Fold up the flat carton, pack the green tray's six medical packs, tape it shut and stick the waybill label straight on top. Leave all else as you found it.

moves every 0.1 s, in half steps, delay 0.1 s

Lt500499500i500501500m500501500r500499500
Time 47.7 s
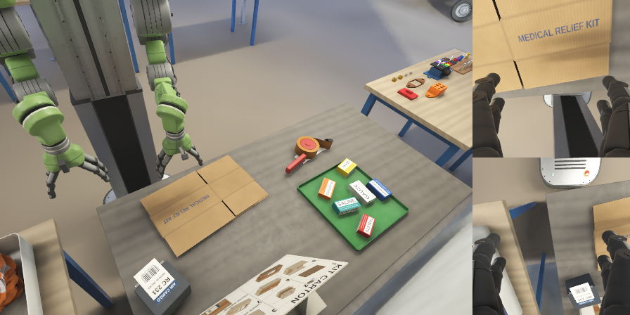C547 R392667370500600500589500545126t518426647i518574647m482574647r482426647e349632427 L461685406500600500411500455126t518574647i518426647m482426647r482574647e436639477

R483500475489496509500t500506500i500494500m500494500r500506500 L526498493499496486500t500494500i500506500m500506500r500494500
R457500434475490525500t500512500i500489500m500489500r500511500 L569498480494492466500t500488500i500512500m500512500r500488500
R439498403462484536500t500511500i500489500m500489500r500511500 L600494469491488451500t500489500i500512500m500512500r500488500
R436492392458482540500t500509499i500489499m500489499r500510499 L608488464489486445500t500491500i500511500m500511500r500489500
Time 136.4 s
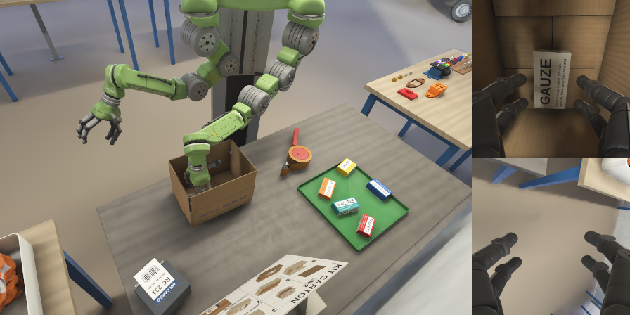C547 R381678429458582461441443444086t519449647i518551647m482551646r482449647e465658495 L478708397500600499550500413063t518540646i518460646m482460646r482540646e526646458

L504356502t500503500i500497500m500497500r500503500
L514360503502492498500t500506500i500494500m500494500r500506500
L530370502502480498500i500494500
L560392501502458500500
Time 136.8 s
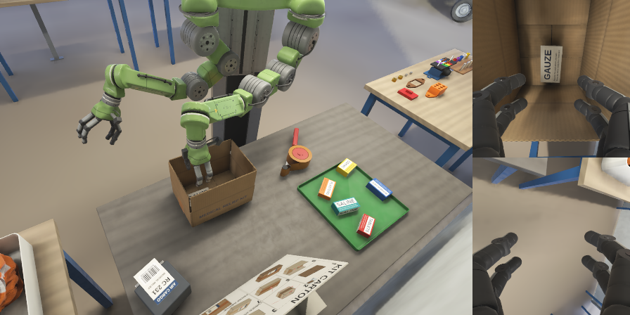C547 R381678429458582461441443444086t519449647i518551647m482551646r482449647e465658495 L479680397500600499551500414068t518542647i518458647m482458646r482542646e526633457

L590416501502442500500
L616448502502434498500
L630470503502432498500e571490520
L636488501502432498500e573506520
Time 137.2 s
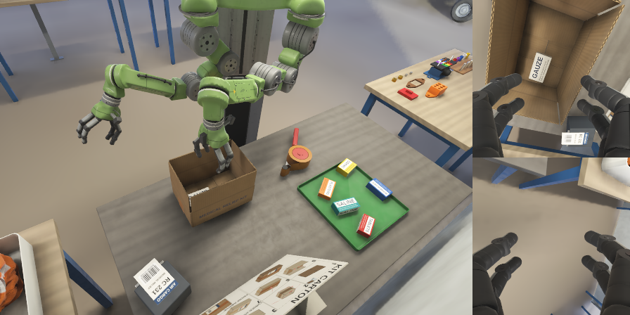C547 R381678429458582461441443444086t519449647i518551647m482551646r482449647e465658495 L494662396499600499578500437075t518545646i518454646m482454646r482545646e535622459

L636498501502432498500e571512518
L634506501502432498500e567512522
L634512501502432498500e565514521
Re500498500 L634514501500432500500e561520517
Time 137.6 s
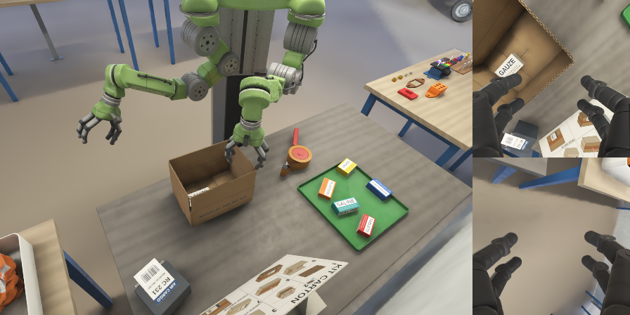C547 R381678429458582461441443444086t519449647i518551647m482551646r482449647e465658495 L521661396500600500598500479075t518545646i518454646m482454646r482545646e549625464

L636518501500432500500e559524515
L634522501502432498500
L632524501502432498500
L628528501500434498500
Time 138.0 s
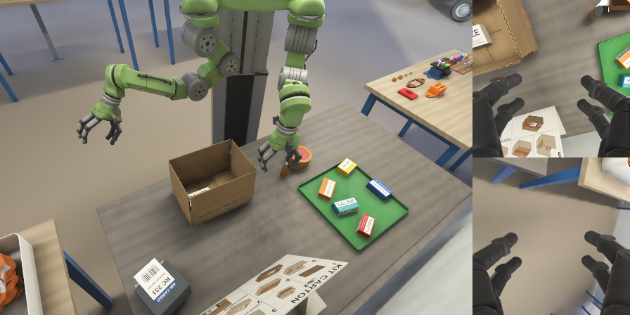C547 R382678429458582461441443443086t519449647i518551647m482551646r482449647e465658495 L548665396499600500596501527075t518545646i518454646m482454646r482545646e562629467

L628532503500434498500
L628534503500434498500
L628536501500434500500
L626540501500434500500
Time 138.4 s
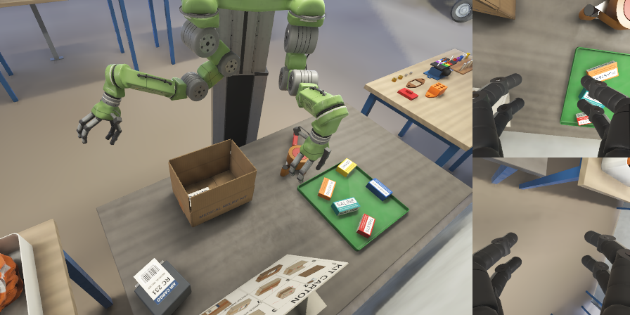C547 R381678429458582461441443444086t519449647i518551647m482551646r482449647e465658495 L574671396500600500573500568075t518545646i518454646m482454646r482545646e572632469

L624544501500434498500
L620550502500434498500
L618554500498434498500
L614562500498434498500
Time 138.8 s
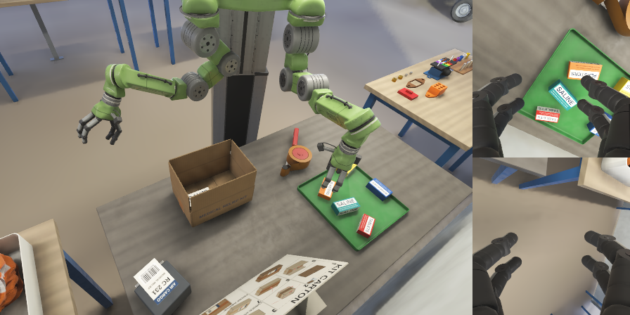C547 R382678429458582461441442444086t519449647i518551647m482551646r482449647e465658495 L600681395499600501534500594075t518545646i518454646m482454646r482545646e582635468

L606572502498434498500
L592588501498434498500
L574592500498438498500
L542564500498460498500
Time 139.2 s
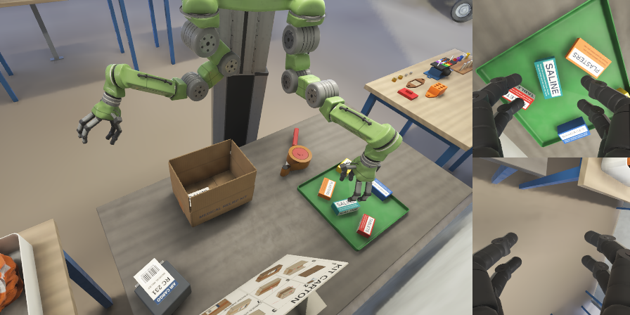C547 R382678429458582461441442444086t519449647i518551647m482551646r482449647e465658495 L622696395499600500487500599075t518545646i518454646m482454646r482545646e591640466

L514524501498484498500
hold
L496498502
hold
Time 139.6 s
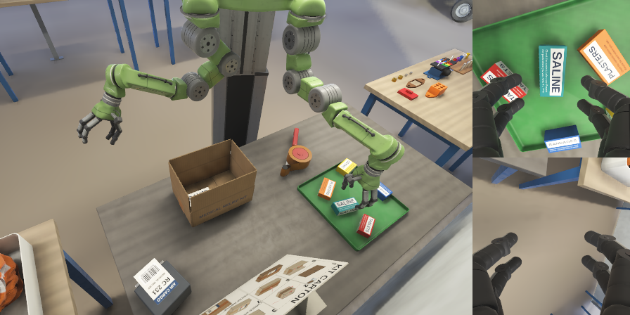C547 R382678429458582461441442444086t519449647i518551647m482551646r482449647e465658495 L627704395500600500469500595075t518545646i518454646m482454646r482545646e594643465

hold
hold
L498500500
hold
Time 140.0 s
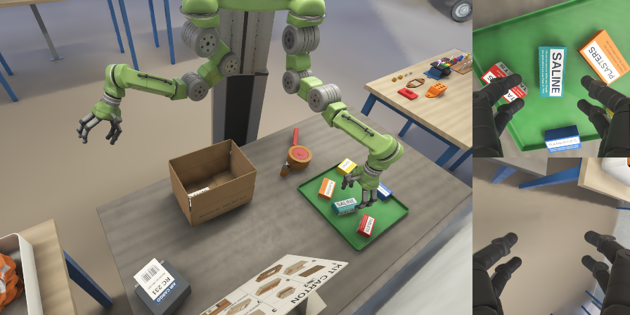C547 R382678429458582461441442444086t519449647i518551647m482551646r482449647e465658495 L627704395500600500470500595075t518545646i518454646m482454646r482545646e594643465

hold
hold
Re500498500 L496528500t500495500i500505500m500505500r500495500e498524498
Re500496500 L494558500e498542498
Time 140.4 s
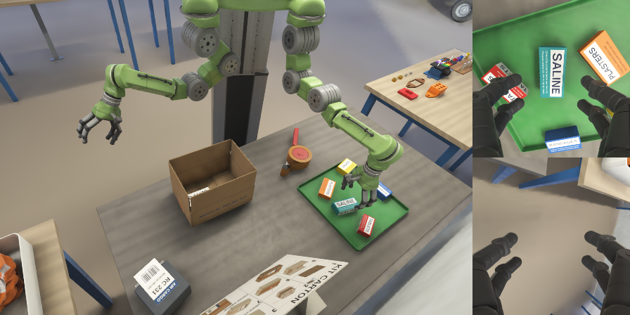C547 R382678429458582461441442444086t519449647i518551647m482551646r482449647e465658495 L627704395500600500470500595075t518545646i518454646m482454646r482545646e594643465

L494568502t500495500i500505500m500505500r500495500e498542498
L496554500i500504500m500504500r500496500
L496548502t500494499i500510499m500510499r500490499
L498540502t500499500i500502500m500502500r500498500
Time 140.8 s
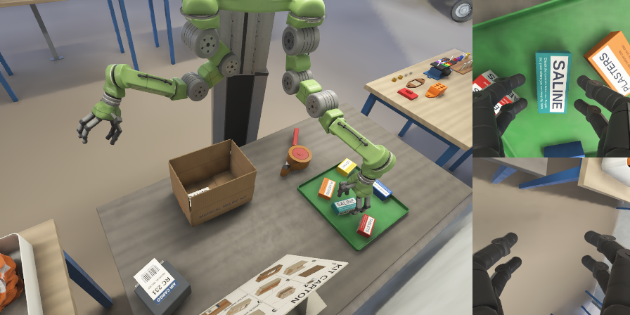C547 R382678429458582461441443443086t519449647i518551647m482551646r482449647e465659495 L626716394500600500470500595065t518540646i518459646m482459646r482540646e593651464

L500524502i500499500m500499500r500501500
Lm500496501r500504501
hold
L500500502t500497500i500503500m500503500r500497500
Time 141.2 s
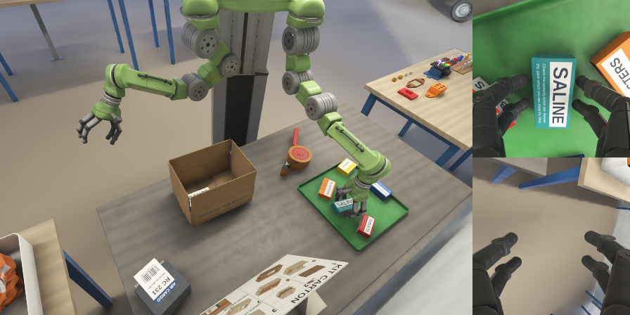C547 R382678429458582461441442444086t519449647i518551647m482551646r482449647e465658495 L626721394500600500470500595061t518539646i518462646m482462646r482538646e593653464

Lt500491500i500509500m500510500r500491500
Lt500498500i500503500m500503500r500497500
Lt500494499i500508499m500508499r500492499
Lt500497500i500503500m500503500r500497500
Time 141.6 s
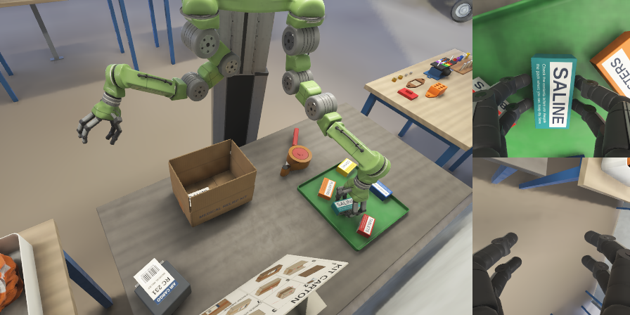C547 R382678429458582461441442444086t519449647i518551647m482551646r482449647e465658495 L626722394500600500470500595051t518533647i518466646m482467647r482534647e593653464

L500498502t500495500i500504500m500505500r500495500
Lt500500501i500500501m500501500r500499500
Lt500497499i500506499m500506499r500494499
Lt500494498i500511497m500511497r500489497
Lt500491498i500514497m500514497r500486497
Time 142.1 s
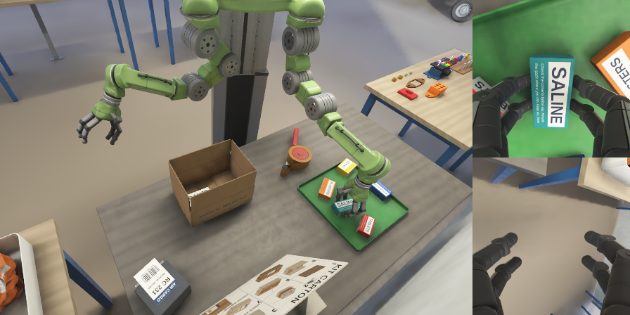C547 R382678429458582461441442444086t519449647i518551647m482551646r482449647e465658495 L626722394500600500470500595044t518530646i518470646m482470646r482530646e593653464

L500496502
L500482502
L500466502
L500446502
L498438502
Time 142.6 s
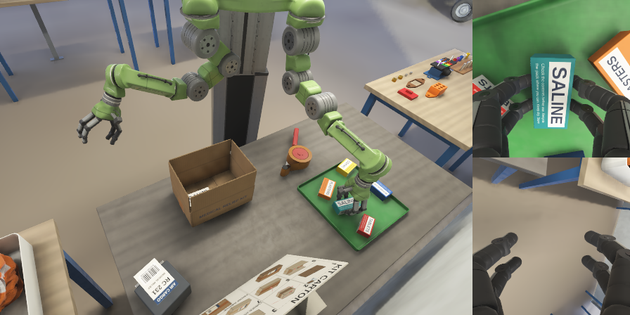C547 R382678429458582461441442444086t519449647i518551647m482551646r482449647e465658495 L626719394500600500470500595043t518530646i518471646m482471646r482530646e593652465

L500454502
hold
hold
L500498500
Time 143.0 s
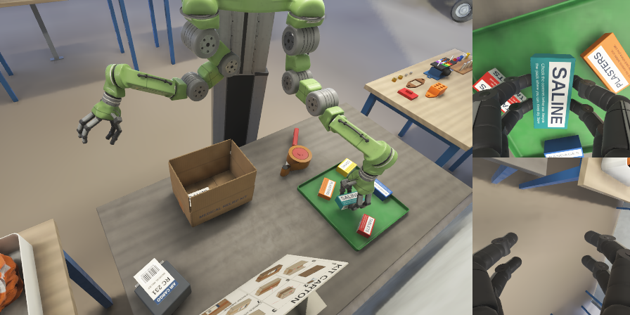C547 R382678429458582461441442444086t519449647i518551647m482551646r482449647e465658495 L626710395500600500470500595043t518530646i518471646m482471646r482530646e593648465

L492494500
L454474494502496502500
L411454485502492502500
Re500498500 L387438476502490502500e456476490
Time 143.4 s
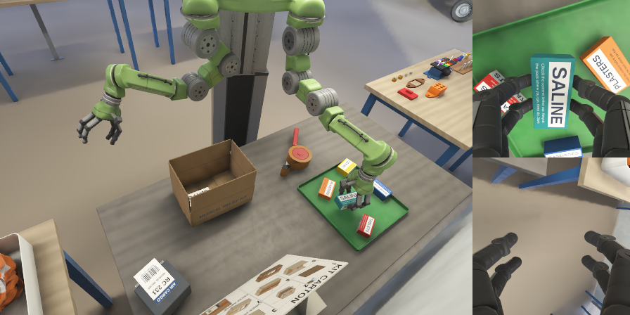C547 R382678429458582461441442444086t519449647i518551647m482551646r482449647e465658495 L623709394500600500469500595043t518530646i518471646m482471646r482530646e592647465

L385434474502492502500e457478484
L387432470502492502500e459474478
L389432472502492502500e459470474
L389434474502492502500e457470472
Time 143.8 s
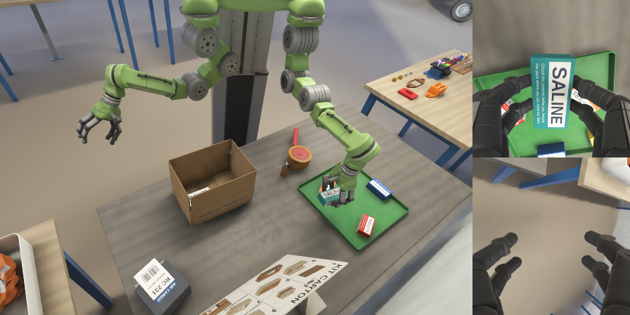C547 R381678429458582461441442444086t519449647i518551647m482551646r482449647e465658495 L600696388499600501463499593043t518530646i518471646m482471646r482530646e583642462

L387432478502494502500e457468472
Re500500500 L385434482502494502500e453462477
Re500502500 L384434488500494500500e453462479
L384438496500494500500
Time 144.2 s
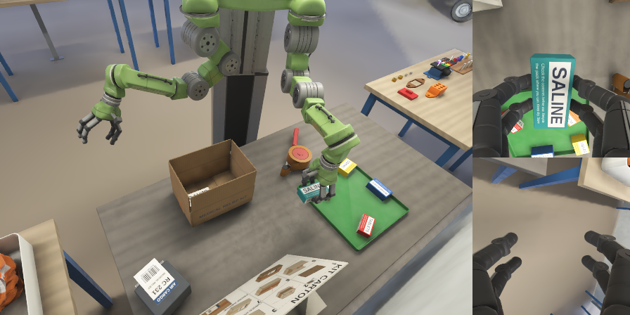C547 R382678429458582461441442443086t519449647i518551647m482551646r482449647e465658495 L577683383498600502459497591043t518530646i518471646m482471646r482530646e573636458

L384440502500496500500e449468487
L383444512500496500500e448474491
Re498502500 L383448520500496500500e446472499
Re498502500 L382452532500494500500e447474509
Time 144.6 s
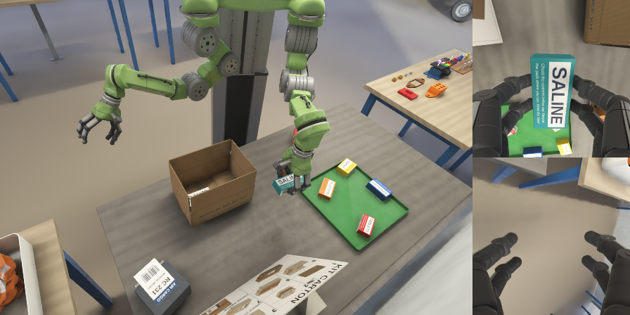C547 R381678429458582461441443444086t519449647i518551647m482551646r482449647e465658495 L552671383499600502456498590043t518530646i518471646m482471646r482530646e563629456

L384462542
L385470554498496500500e451488525
L391478562498496500500e452496532
L396494573
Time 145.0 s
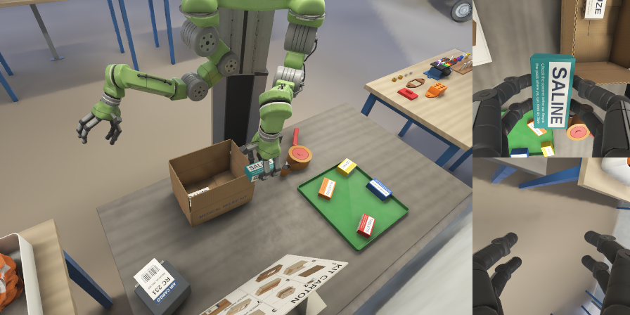C547 R381678429458582461441442444086t519449647i518551647m482551646r482449647e465659495 L528663391500600501453499588043t518530646i518471646m482471646r482530646e552625460

L402508577500498500500
L416536578500498500500
Re500498500 L432562569498498500500e480560541
Re500496500 L462590544500498502500e491580528
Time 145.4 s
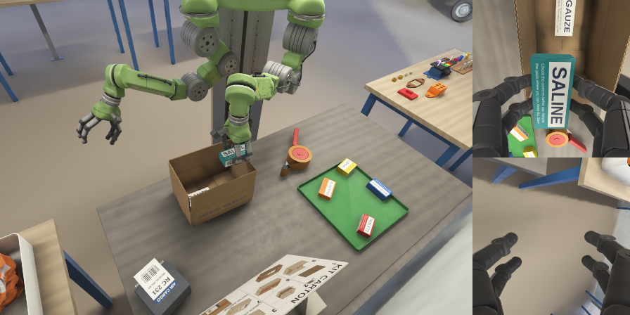C547 R381678429458582461441443444086t519449647i518551647m482551646r482449647e465659494 L508665406501600500451500587043t518530646i518471646m482471646r482530646e544627469

Re500496500 L487608519e501576516
L500616504
L504620500
L504622500
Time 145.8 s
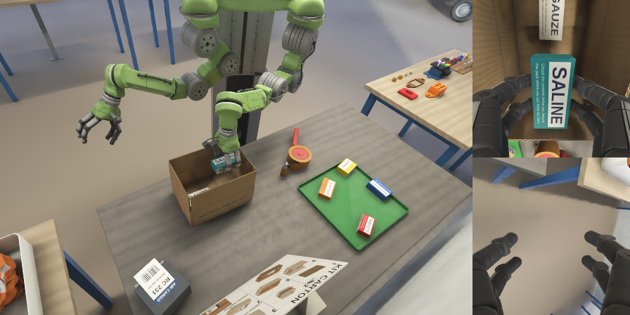C547 R381678429458582461441442444086t519449647i518551647m482551646r482449647e465658495 L502686411500600500450500587043t518530646i518471646m482471646r482530646e543642474

L502618500
L502606502498500500500
L502588502
L504566500
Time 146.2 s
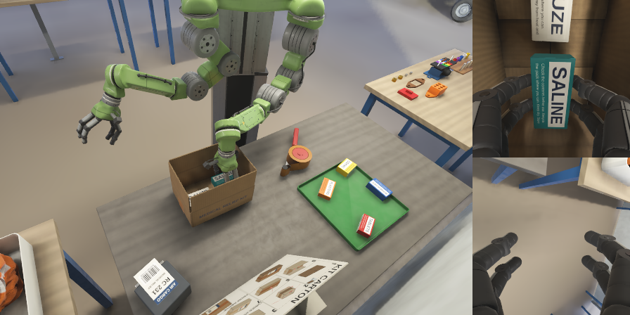C547 R381678429458582461441443444086t519449647i518551647m482551646r482449647e465658495 L502710411500600501450499587043t518530646i518471646m482471646r482530646e544655475

L504546500t500494498i500509498m500509498r500490498
L504522500t500498500i500503500m500503500r500497500
L502506502t500501500i500499500m500499500r500501500
Lt500501500i500499500m500499500r500501500
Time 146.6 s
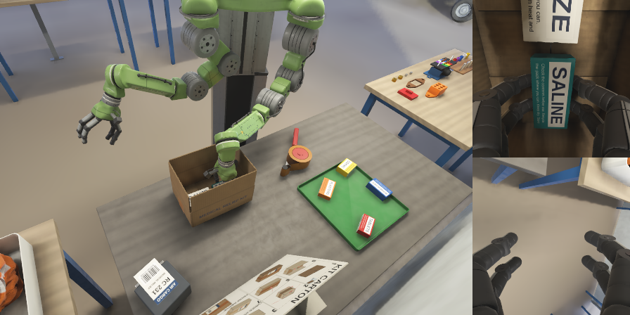C547 R381678429458582461441443444086t519449647i518551647m482551646r482449647e465658495 L503721411500600500450500587043t518530646i518471646m482471646r482530647e545660476

Lt500502500i500498500m500498500r500502500
Lt500502500i500498500m500498500r500502500
Lt500504500i500495500m500495500r500504500
Lr500504500
hold
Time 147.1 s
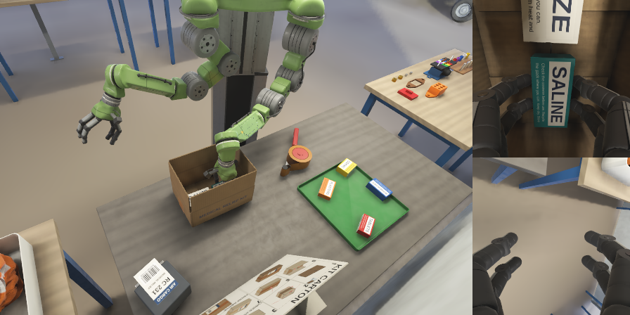C547 R381678429458582461441443444086t519449647i518551647m482551646r482449647e465658495 L502720411500600500450500587050t518534647i518467647m482467647r482533647e545660476

Li500498500m500498500
Lt500501500
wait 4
L504498502
hold
hold
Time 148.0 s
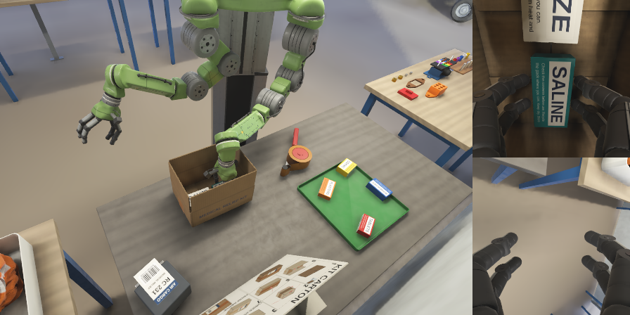C547 R381678429458582461441443444086t519449647i518551647m482551646r482449647e465658495 L503720411500600500450500587056t518536646i518464646m482464647r482536647e545660476

hold
L502462502
L502424502
L500386502e496456492
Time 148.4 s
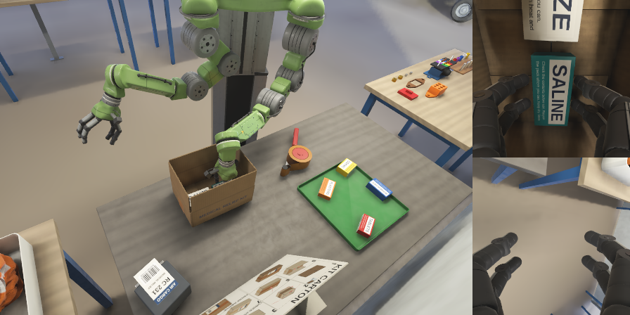C547 R381678429458582461441443444086t519449647i518551647m482551646r482449647e465658495 L503718411500600500450500587056t518537646i518464646m482464647r482536647e545659476

L500370502
L500356500
L504358500t500503500i500497500m500497500r500503500
L508360494t500508500i500491500m500491500r500509500
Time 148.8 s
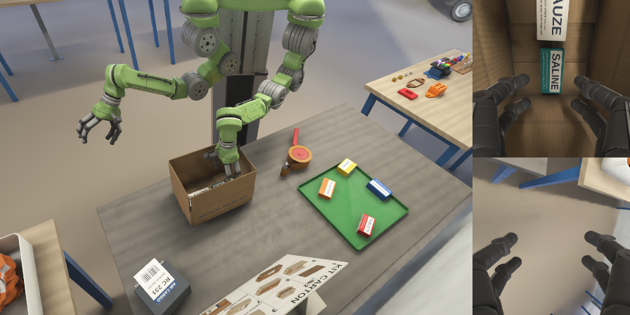C547 R381678429458582461441443444086t519449647i518551647m482551646r482449647e465658495 L503693411500600499450500587056t518537646i518464646m482464647r482536647e544648475

Re500502500 L519368483502498500500t500511500i500488500m500489500r500511500e495410474
L542394460502494500500i500491500m500491500r500509500
L567426439500490500500
L590464431500488500500
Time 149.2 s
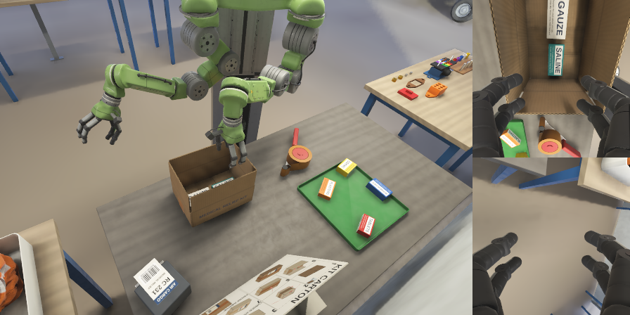C547 R381678429458582461441442444086t519449647i518551647m482551646r482449647e465658495 L506667407500600500449500586077t518547647i518454647m482454647r482546647e544630470

L606492432500488500500
L615516442500488500500
Re498498500 L619526454500486500500e548528472
Re500498502 L622534466500486498500e551538481
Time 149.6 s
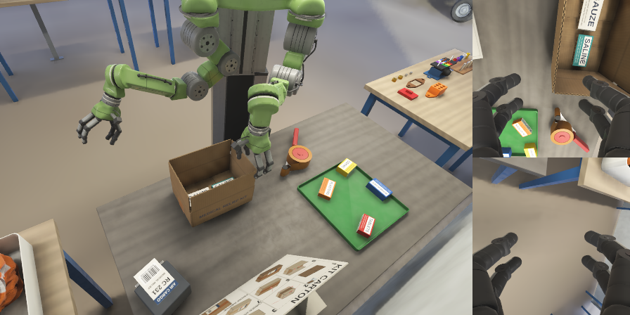C547 R381678429458582461441443443086t519449647i518551647m482551646r482449647e465658495 L526664393499600501442499581079t518548646i518453647m482453647r482548647e552626462

L623538477498486498500e552534493
L625540491498484500500
L626544503500484500500
L625544517500484500500
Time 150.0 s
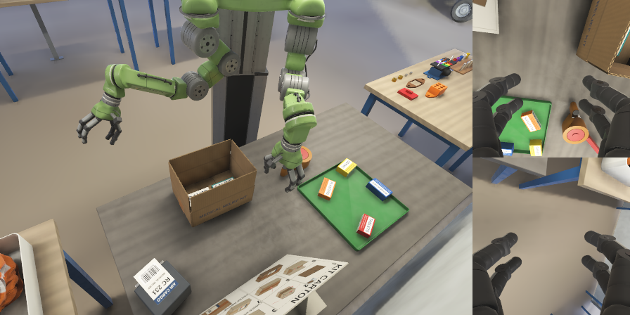C547 R381678429458582461441443444086t519449647i518551647m482551646r482449647e465658495 L551672387499600501433499575079t518548646i518453647m482452647r482548647e562633460

L623544527498484498500
L620544538498482498500e546532536
Re498504498 L616544546500482498500e542526542
Re498504498 L611546554500482500500e540532546
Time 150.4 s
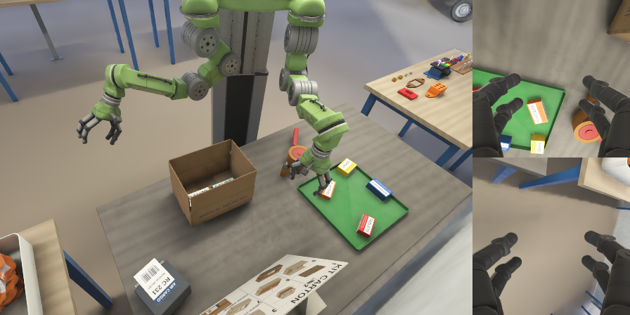C547 R382678429458582461441443444086t519449647i518551647m482551646r482449647e465658495 L577681392499600500425499566079t518548646i518453647m482452647r482548647e573640466

Re498502498 L607548562500482500500e534542548
L600550569500482498500
L592558575500482498500
L578570576500482498500
